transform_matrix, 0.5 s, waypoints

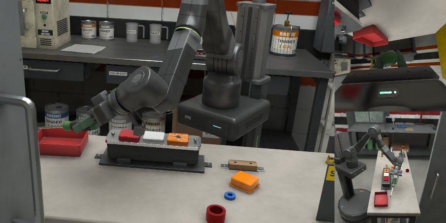R 696 -56 133, 27 -76 -60, 94 34 -1, 32. Base. Camera 1318 695 546, -75 -56 -36, -62 79 5
matrix: -0.207 0.941 0.268 0.696 0.560 0.339 -0.756 -0.056 -0.802 -0.006 -0.597 0.133; gripper: 0.032
base: 0.000 0.000 0.000

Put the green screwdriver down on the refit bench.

matrix: -0.106 0.973 0.204 0.747 0.435 0.230 -0.871 -0.088 -0.894 -0.004 -0.448 0.040; gripper: 0.000
